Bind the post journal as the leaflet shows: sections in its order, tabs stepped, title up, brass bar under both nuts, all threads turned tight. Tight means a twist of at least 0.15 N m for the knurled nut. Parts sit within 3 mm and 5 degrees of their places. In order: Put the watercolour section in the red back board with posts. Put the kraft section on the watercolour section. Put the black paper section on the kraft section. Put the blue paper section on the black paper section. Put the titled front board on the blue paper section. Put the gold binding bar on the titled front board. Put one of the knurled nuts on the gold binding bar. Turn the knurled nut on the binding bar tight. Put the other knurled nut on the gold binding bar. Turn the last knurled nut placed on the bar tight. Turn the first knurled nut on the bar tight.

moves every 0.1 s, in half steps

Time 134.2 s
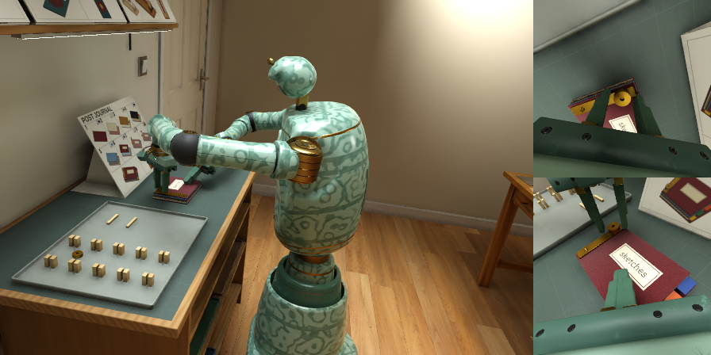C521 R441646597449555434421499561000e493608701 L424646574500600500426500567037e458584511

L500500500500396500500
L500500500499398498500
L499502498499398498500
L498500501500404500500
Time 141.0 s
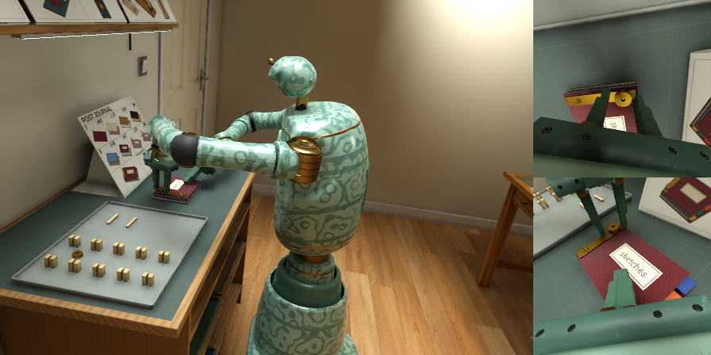C521 R441646597449555434421499561000e493608701 L424646574500600500408500538037e458585511

L499500503500396500500
L500500500500396500500
L499500498499404498500
L499502498499440498500
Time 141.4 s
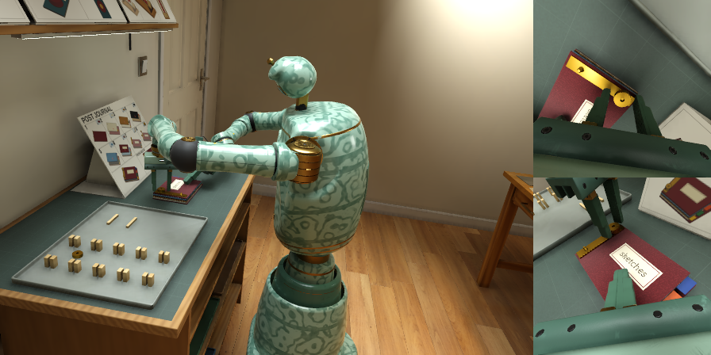C521 R441646597449555434421499561000e493608701 L424646574500600500405500467037e458588510

hold
hold
hold
L498500501500546500463
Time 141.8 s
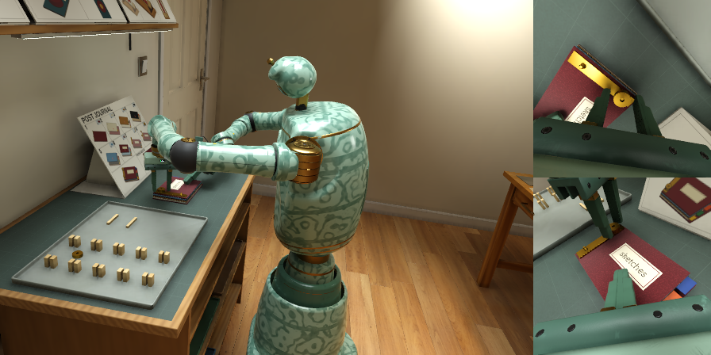C521 R441646597449555434421499561000e493608701 L424646574500600500405500468032e458588510

L498500501500592500500
L501500502501610502500
L501500502501612502500
L501500502501612502500
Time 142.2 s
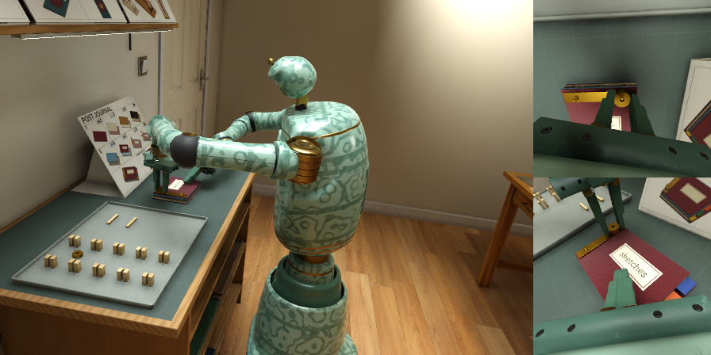C521 R441646597449555434421499561000e493608701 L424647574500600500412500548023e458585511

L503500501500610500500
L503500501500610500500
L503500501501610502500
L503500501501610502500
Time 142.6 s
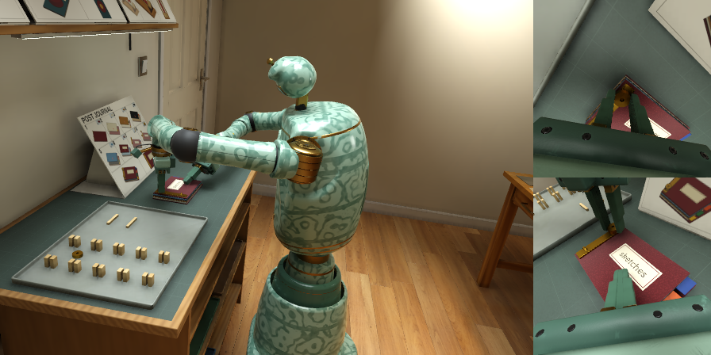C521 R441646597449555434421499561000e493608701 L424647575499600500476500597023e458581512

L502500499500612500500
L502500499500612500500
L502500499500610500500
L502500499500610500500
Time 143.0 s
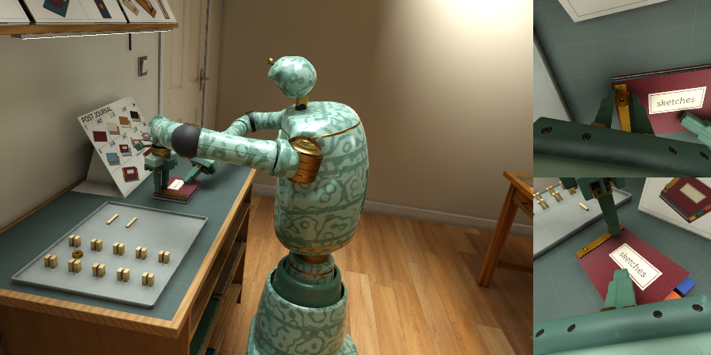C521 R441646597449555434421499561000e493608701 L424647575500600500557500582023e458579512

L502500499500610500500
L502500499500610500500
L501500497500610500500
L501500497500612500500
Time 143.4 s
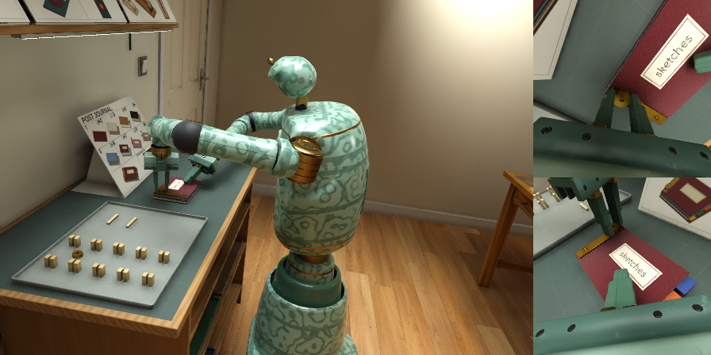C521 R441646598449555434421499561000e493608701 L424647575500600500599500513023e458576513

L501502497501612502500
L501502497501610502500
L501502497500610500500
L499502498500610500500
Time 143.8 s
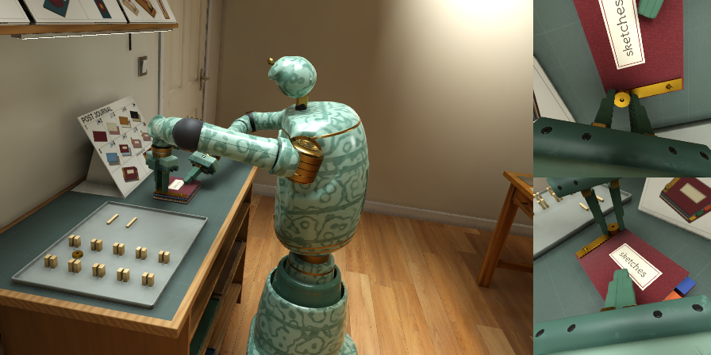C521 R441646597449555434421499561000e493608701 L424647575500600500576500435023e459575513

L499502498500610500500
L499502498501610502500
L499502498501610502500
L499502498501610502500
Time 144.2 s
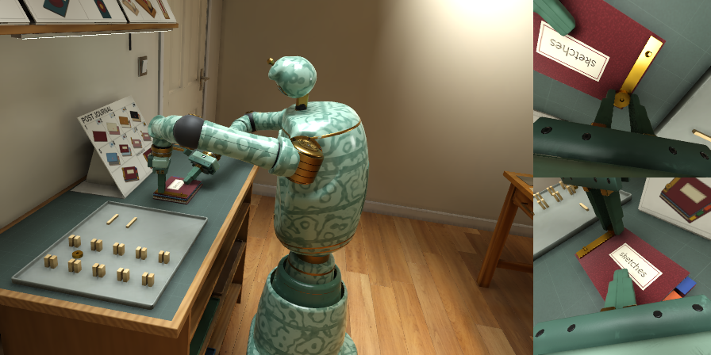C521 R441646597449555434421499561000e493608701 L424647575500600500503500400023e459573514

L500502500500604500500
L498502501500566500500
hold
hold
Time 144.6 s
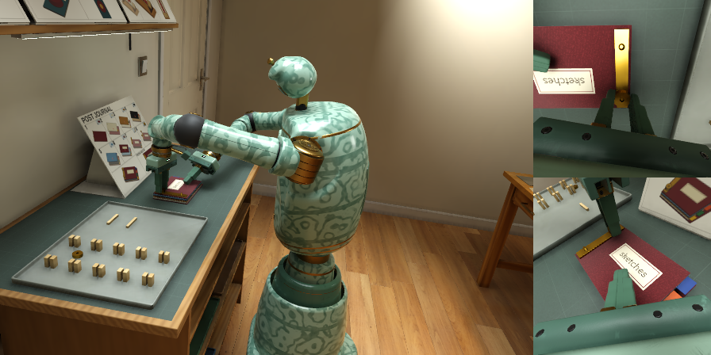C521 R441646597449555434421499561000e493608701 L424647574500600500464500407023e459572514

hold
L500500500500500500514
L500500500500492500500
L498498501500456500500
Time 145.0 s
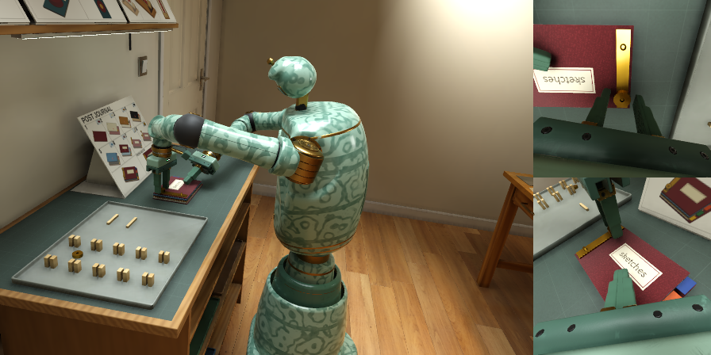C521 R441646597449555434421499561000e493608701 L424647575500600500470500404037e459572514

L500498500500418500500
L500500500500400500500
L500502500499396498500
L498500501499396498500
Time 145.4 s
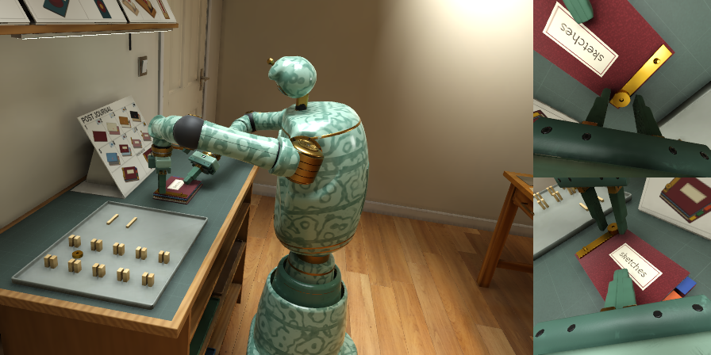C521 R441646597449555434421499561000e493608701 L424647574500600500543500410037e459573514

L498500501500396500500
L500500500500398500500
L500500500500398500500
L500500500499396498500
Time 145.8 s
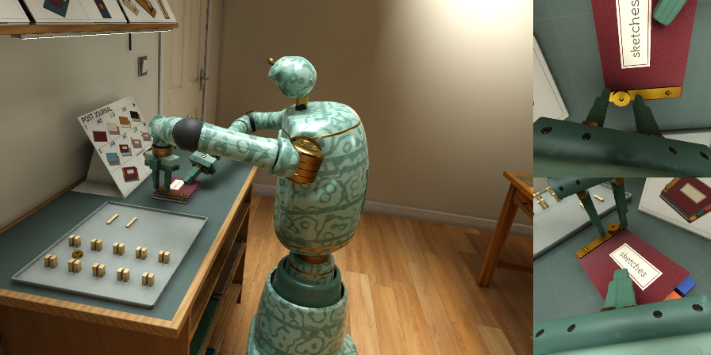C521 R441646597449555434421499561000e493608701 L424646575500600500590500457037e459574513

L500500500499396498500
L498500501500396500500
L498500501500396500500
L500500500500396500500
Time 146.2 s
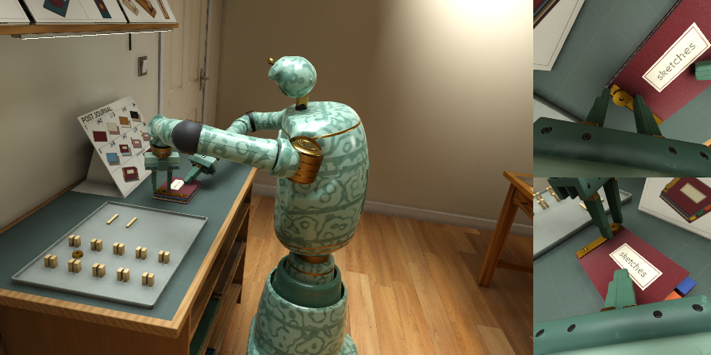C521 R441646597449555434421499561000e493608701 L424646575500600500590500543037e458576513

L500502500500396500500
L500502500499398498500
L498500501499398498500
L498500501500396500500
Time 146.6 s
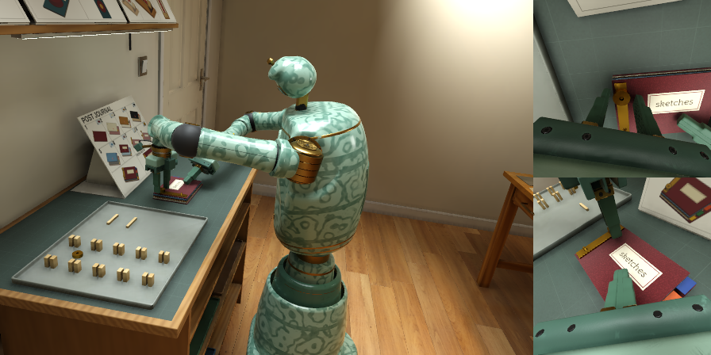C521 R441646597449555434421499561000e493608701 L424646575500600500533500594037e458578512

L500500500500396500500
L500500500499398498500
L498500501499396498500
L500500500499396498500
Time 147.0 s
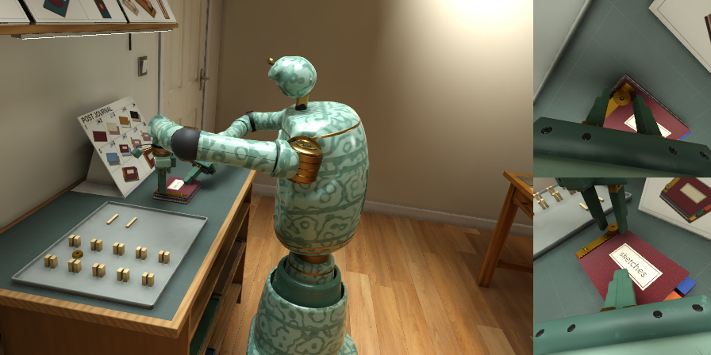C521 R441646597449555434421499561000e493608701 L424646575500600500457500590037e458581512

L499500498500396500500
L500502500499398498500e499520498
L498500501499398498500
L498500501497396499500
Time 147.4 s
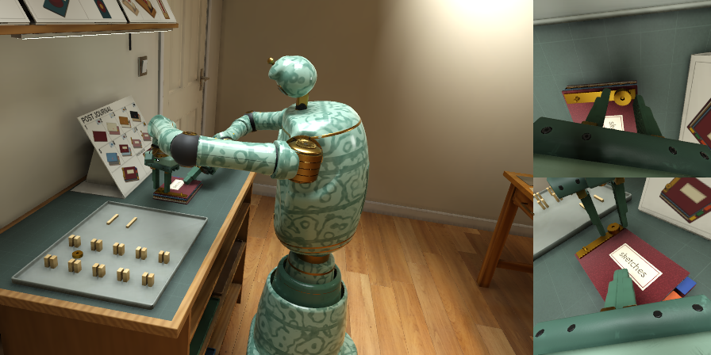C521 R441646597449555434421499561000e494608701 L424646575500600501410500543037e458584511

L499500498497396499500
L500502500500396500500
L500502500500404500500
L500500500500440500500
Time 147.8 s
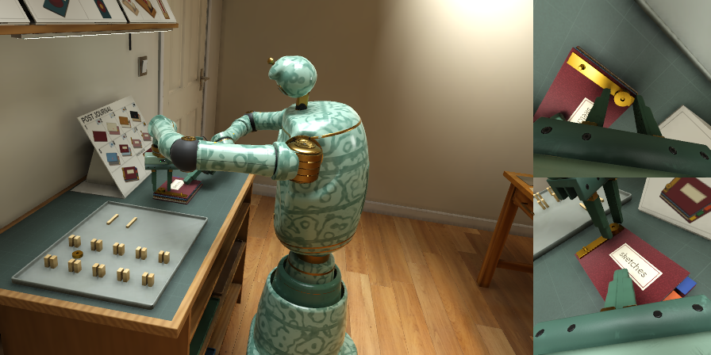C521 R441646597449555434421499561000e494608701 L424647575500600500407500463037e458588511

hold
hold
hold
L498500501500544500463
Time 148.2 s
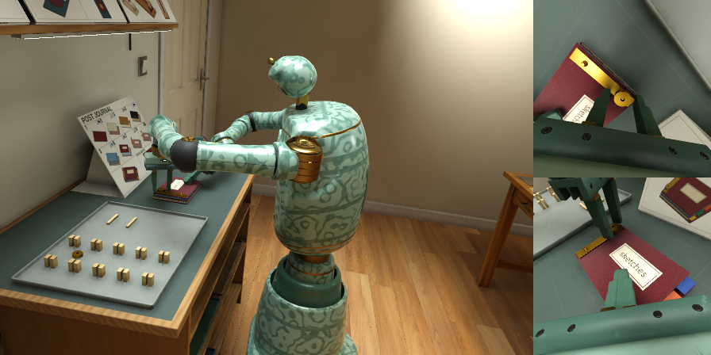C521 R441646597449555434421499561000e494608701 L424646575499600500407499463037e458588511

L498500501500588500500
L500500500500604500500
L500500500500604500500
L500500500500604500500
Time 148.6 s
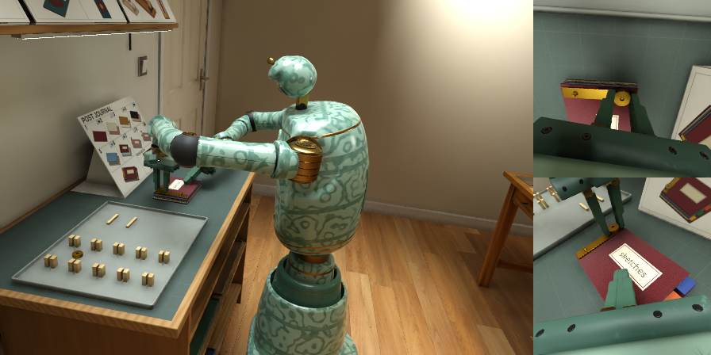C521 R441646597449555434421499561000e494608701 L424646575500600500408500539023e458585511

L500500500500604500500
L500500500501604502500
L500502500501606502500
L500502500500604500500
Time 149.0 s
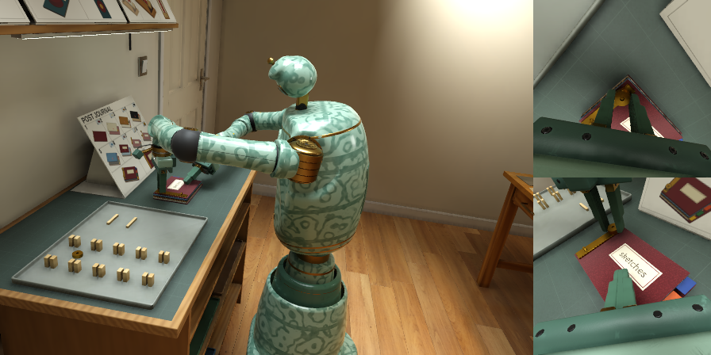C521 R441646597449555434421499561000e494608701 L424646575500600500454500589023e458581512

L500502500500604500500
L500502500500604500500
L500502500503606501500
L500502500503606501500
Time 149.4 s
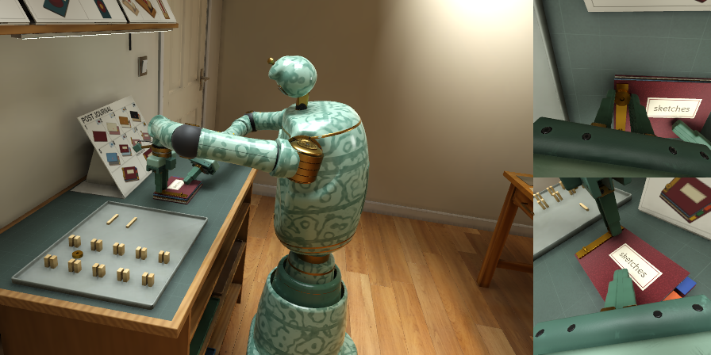C521 R441646597449555434421499561000e494608701 L424646575500600500541500591023e458579512

L500502500500604500500
L500502500500604500500
L500502500500604500500
L500502500500604500500
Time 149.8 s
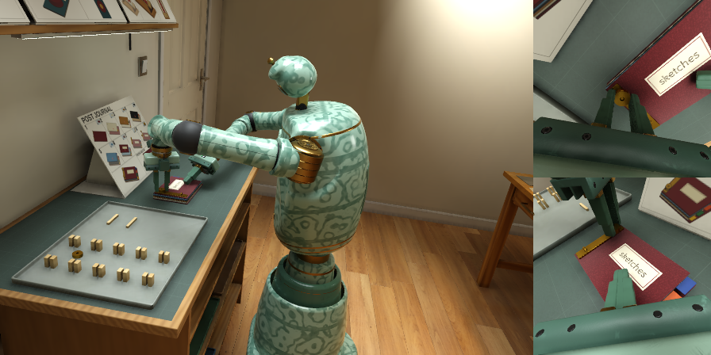C521 R441646597449555434421499561000e494608701 L424646575500600500593500536023e458577513

L500502500500604500500
L500502500501604502500
L500502500501604502500
L500502500500606500500
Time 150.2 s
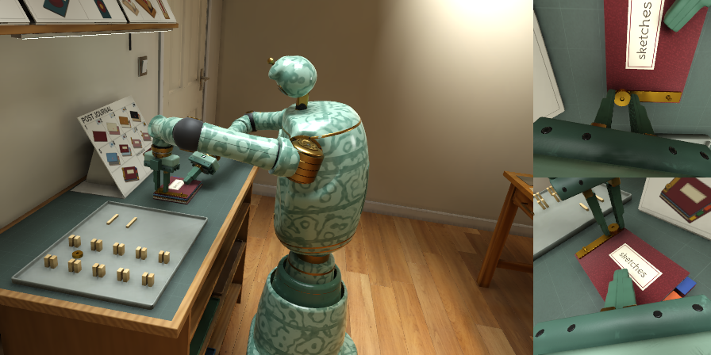C521 R441646597449555434421499561000e494608701 L424647574500600500591500459023e459575513

L500502500500606500500
L500502500500604500500
L500502500500604500500
L500502500502604499500
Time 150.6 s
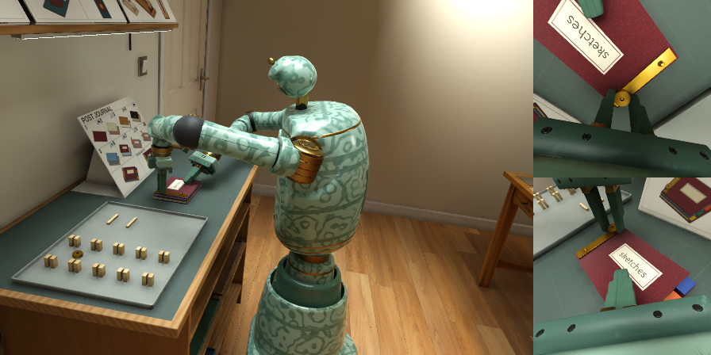C521 R441646597449555434421499561000e494608701 L424647574500600499534500406023e459573514

L500502500502604499500
L500502500501604502500
L500502500501598502500
L500502500500562500500
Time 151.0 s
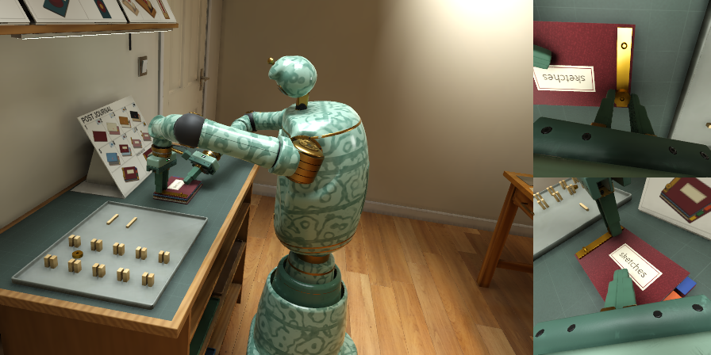C521 R441646597449555434421499561000e494608701 L424647574499600500463500407023e459572514

hold
hold
hold
L500502500499456498514
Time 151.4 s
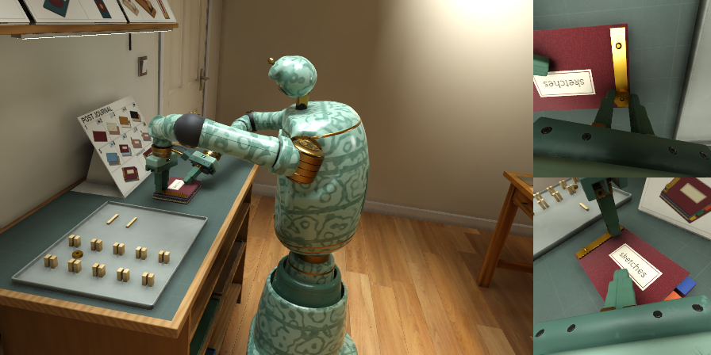C521 R441646597449555434421499561000e494608701 L424647574500600500463500407025e459572514

L500502500499412498500
L500500500500396500500
L498500501500396500500
L498500501500396500500
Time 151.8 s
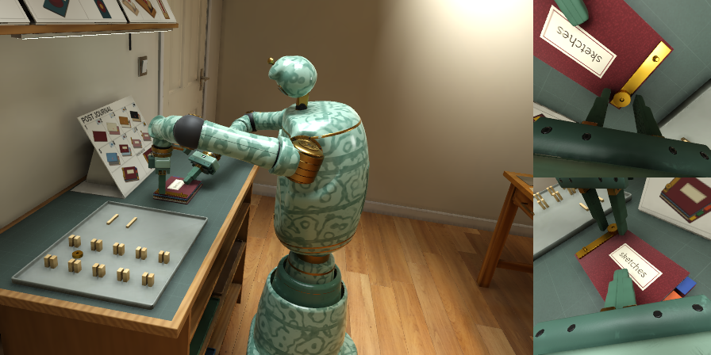C521 R441646597449555434421499561000e494608701 L424647575500600500538500408037e459573514

L498500501500396500500
L500500500499396498500
L500500500499398498500
L500500500500398500500
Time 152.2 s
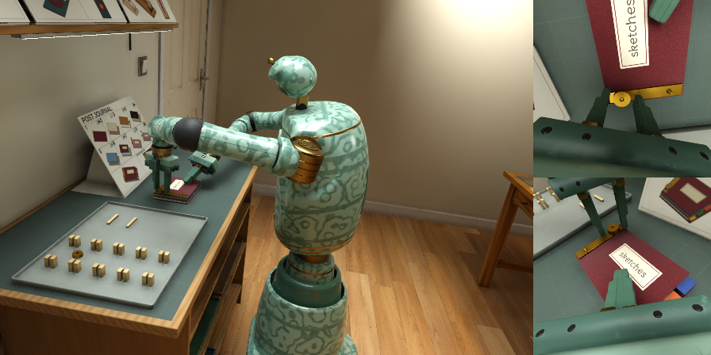C521 R441646597449555434421499561000e494608701 L424647575500600500592500462037e459574514

L500500500500396500500
L500500500500396500500
L498500501500396500500
L498500501500398500500
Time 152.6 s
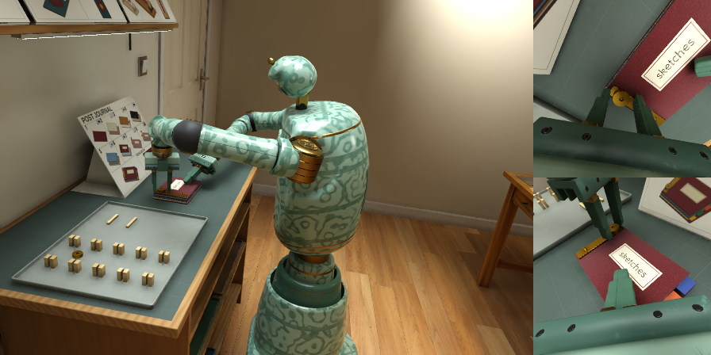C521 R441646597449555434421499561000e494608701 L424647575500600500592500538037e458576513

L497500499499396498500
L500502500499396498500
L500502500500398500500
L500500500500398500500
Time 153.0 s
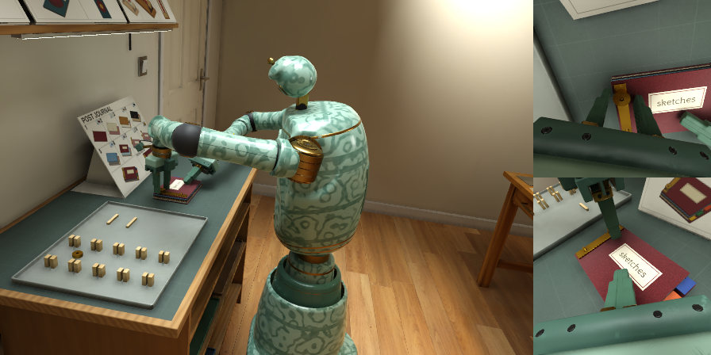C521 R441646597449555434421499561000e494608701 L424647575500600500539500592037e458578512

L500500500499396498500
L498500501499396498500
L498500501500396500500
L500500500500396500500
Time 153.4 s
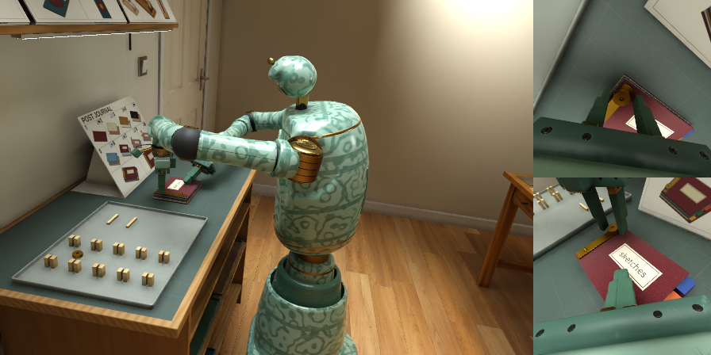C521 R441646597449555434421499561000e494608701 L424647575500600501461499592037e458580512

L500502500499396498500e499520496
L498500501499398498500
L497500499499398498500
L499500498499396498500
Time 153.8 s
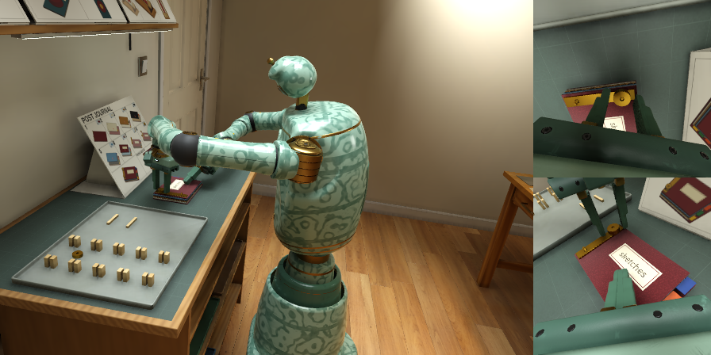C521 R441646597449555434421499561000e494608701 L424647575500600500412500547037e458584511

L500500500499396498500
L500502500499396498500
L498502501498404501500
L498500501500440500500
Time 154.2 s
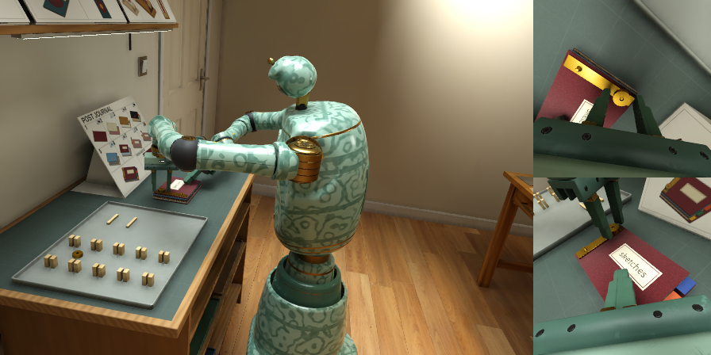C521 R441646597449555434421499561000e494608701 L424647575500600500405500467037e458587511

hold
L500500500500498500500
hold
hold
L500500500500546500463
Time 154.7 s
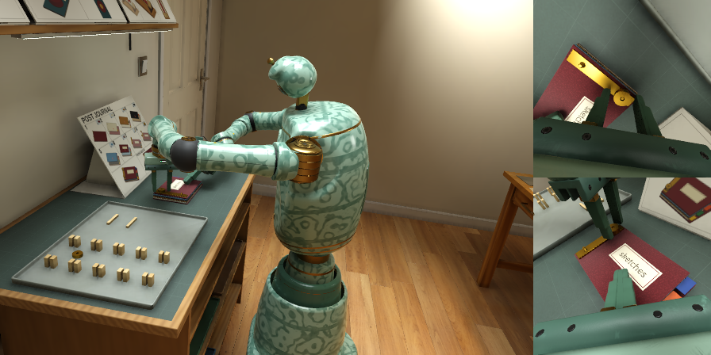C521 R441646597449555434421499561000e494608701 L424647575500600500407500464037e458588511

L500500500500594500500
L500500500500610500500
L500500500500610500500
L500500500501610502500
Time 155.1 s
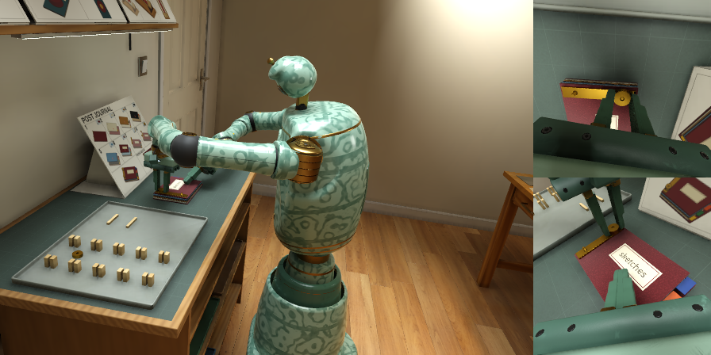C521 R441646597449555434421499561000e494608701 L424647575500600500408500538023e458584511

L500502500501610502500
L498502501501610502500
L498502501501610502500
L498502501501612502500
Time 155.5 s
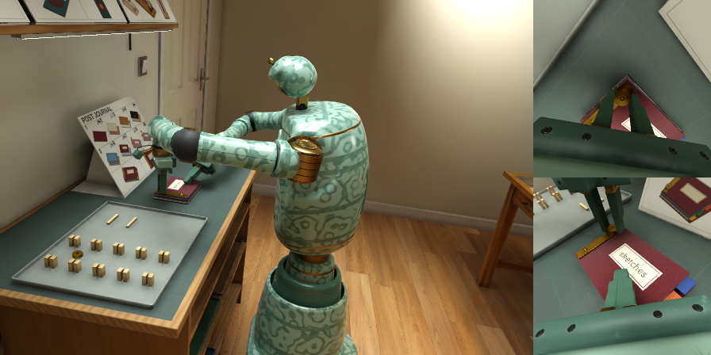C521 R441646597449555434421499561000e494608701 L424647575500600500466500594023e458581512

L498502501501612502500
L498502501501612502500
L498502501500610500500
L498502501500610500500
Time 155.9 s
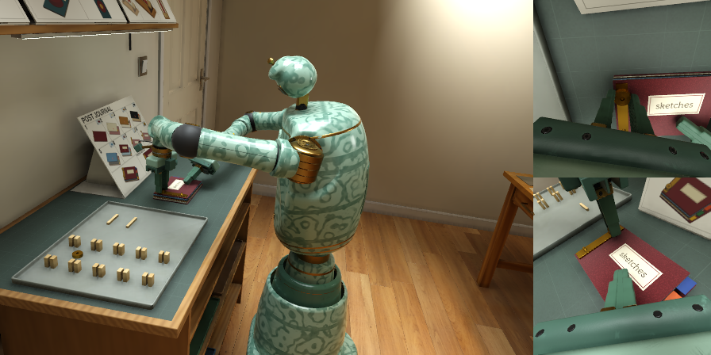C521 R441646597449555434421499561000e493608701 L424647574500600500548500588023e458578513

L498502501501610502500
L498502501503610501500
L499502503502610499500
L501502502500610500500
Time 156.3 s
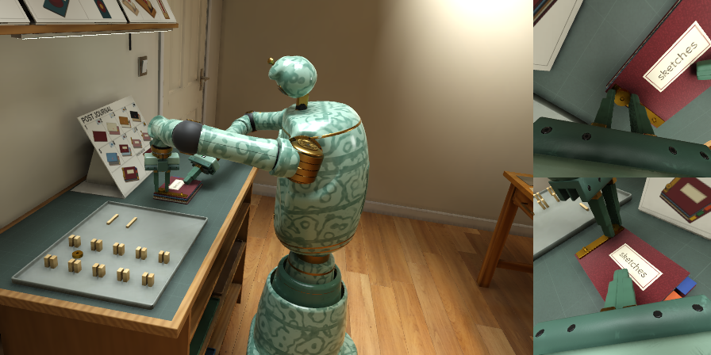C521 R441646597449555434421499561000e493608701 L424647574500600500597500524023e458576513

L501502502501612502500
L501502502501612502500
L501502502500610500500
L501502502500610500500
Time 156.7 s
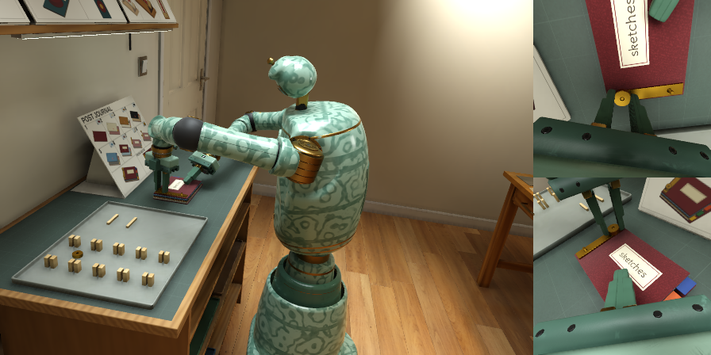C521 R441646597449555434421499561000e493608701 L424647574500600500583500444023e459574514

L501502502502612499500
L501502502502612499500
L501502502500610500500
L501502502501610502500
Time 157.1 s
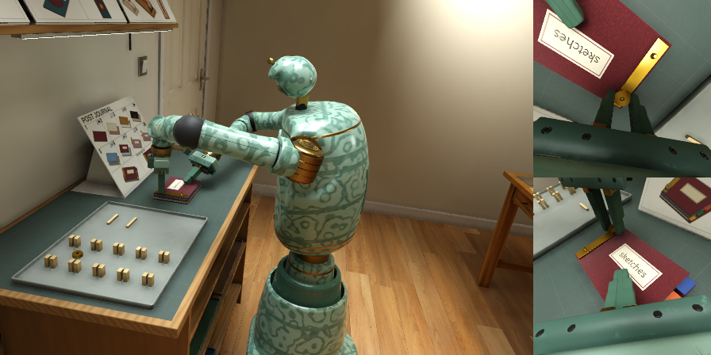C521 R441646597449555434421499561000e494608701 L424647575500600500514500401023e459573514

L501502502501604502500
L502502499500566500500
hold
hold
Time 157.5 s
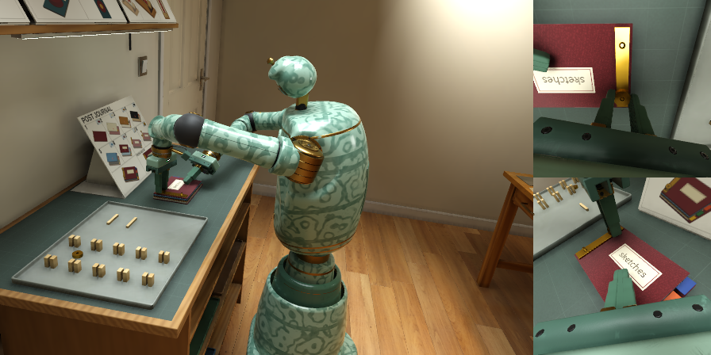C521 R441646597449555434421499561000e494608701 L424647575499600500465500406023e459572514

hold
L502502499499500498514
L502500499499494498500
L502500499500456500500
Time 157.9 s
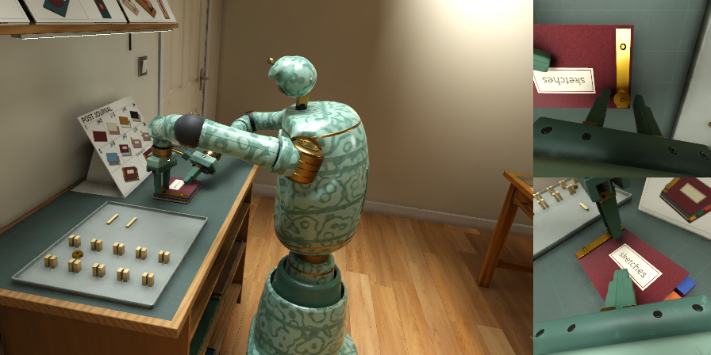C521 R441646597449555434421499561000e494608701 L424647575500600500470500405037e459572515

L500500500500418500500
L500500500499400498500
L500500500499396498500
L498500501500396500500
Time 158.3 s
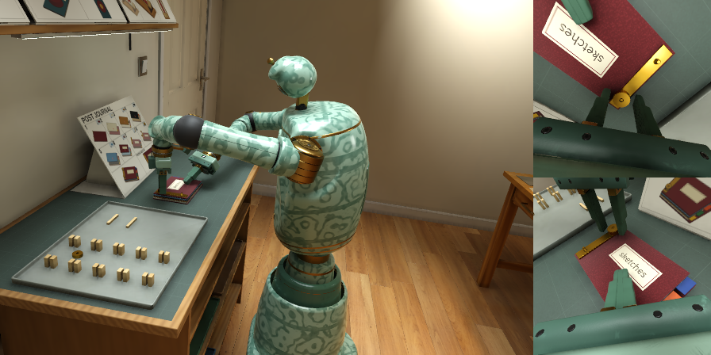C521 R441646597449555434421499561000e494608701 L425647575500600500543500410037e459573514

L497500499500396500500
L499500498500396500500
L500500500500398500500
L501500502499398498500
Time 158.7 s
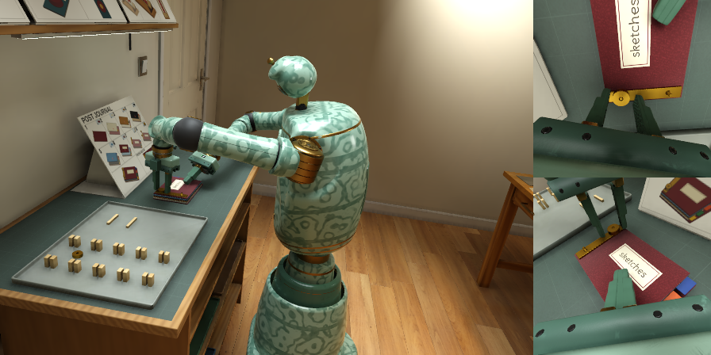C521 R441646597449555434421499561000e494608701 L424647574500600500591500457037e459574513

L498502501499396498500
L498502501500396500500
L500500500500396500500
L500500500500396500500
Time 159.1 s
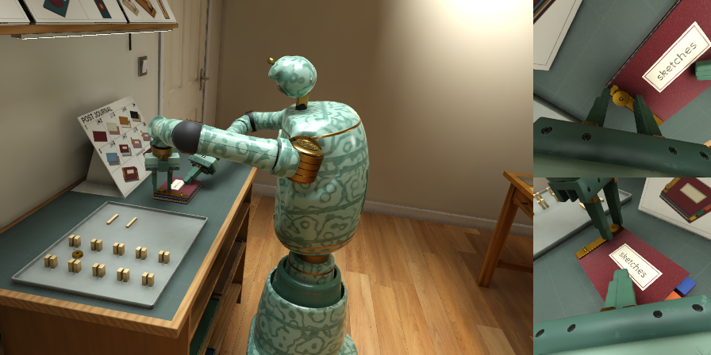C521 R441646597449555434421499561000e494608701 L424647575500600500590500543037e458576513

L500500500500396500500
L500500500499398498500
L497500499499398498500
L498500501499398498500
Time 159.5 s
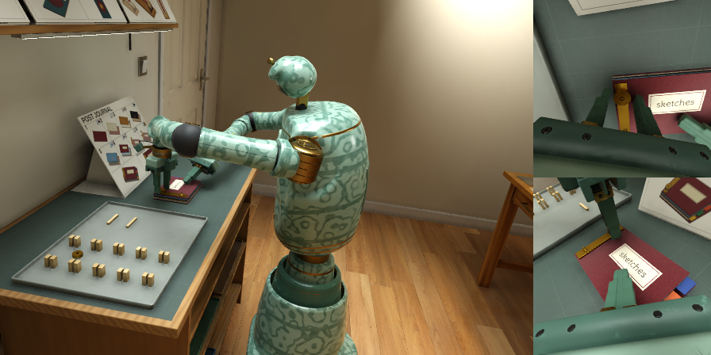C521 R441646597449555434421499561000e494608701 L424647574500600500534500594037e458578512

L500500500500396500500
L500500500498396501500
L500502500499404498500
L498500501499440498500
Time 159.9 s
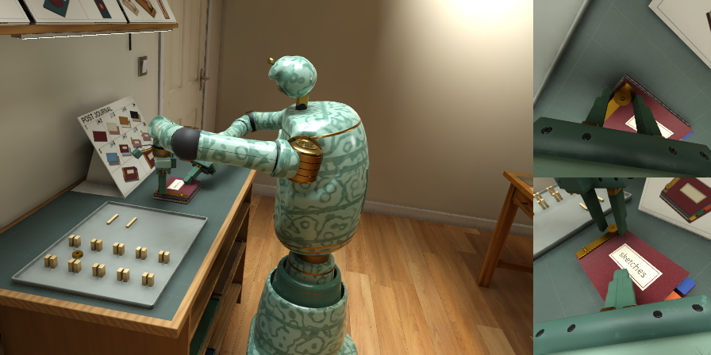C521 R441646597449555434421499561000e494608701 L425647575500600500468500595037e458580511

L500500500500480500500
L500500500
L500502500500500500500
hold
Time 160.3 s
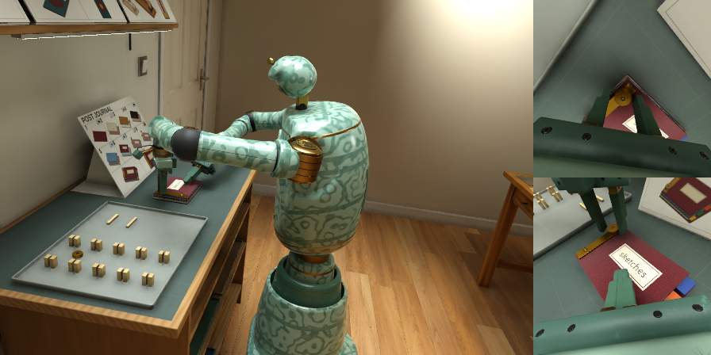C521 R441646597449555434421499561000e494608701 L425647574500600500459500591037e458581511

L498500501
hold
L500500500500508500463
L500500500500546500500
